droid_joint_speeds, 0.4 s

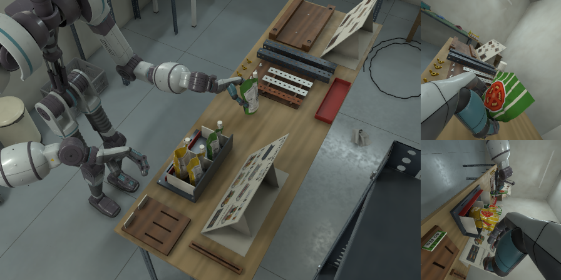R joints 16 70 -26 133 33 -30 -35, 578 -265 196, 84 -14 -52, 17 99 1, 34, tips 21 31 153, 30 85 154, 5 85 154. L joints 14 12 -2 107 149 59 -61, 730 368 89, 88 -10 -46, -9 -100 5, 52, tips 20 -24 153, 29 -99 154, 6 -95 155. Torso joints 563. Base. Camera 1216 -812 1499, -30 51 -81, 87 50 -1

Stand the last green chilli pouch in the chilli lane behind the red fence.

[0.00, 0.00, 0.00, 0.00, 0.00, 0.00, 0.00, 0.71, 0.000, 0.000, 0.000, 0.000, 0.000, 0.000, 0.000, 0.000, 0.000, 0.01, -0.01, 0.01, 0.00, 0.01, 0.02, -0.02, 0.71, 0.003, -0.009, 0.000, -0.001, 0.005, 0.001, -0.001, 0.004, 0.000, -0.001, 0.000, 0.000, 0.000]
